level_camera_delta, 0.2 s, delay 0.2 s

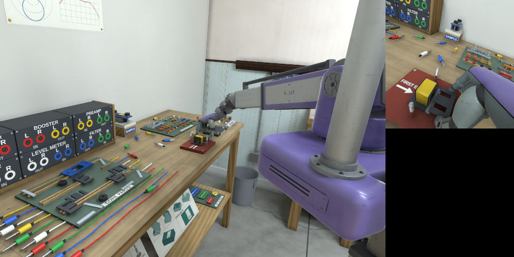R 71 433 1157, -16 93 -35, -90 1 44, 29, tips 16 13 122, 15 80 123, 7 32 70, -8 29 65, -17 31 57. Base. Camera 466, 2 32 95, 100 -5 0

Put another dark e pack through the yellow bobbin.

R498502497499499500484t500508499i500491500m500500500r500500499l500500500 B500500500
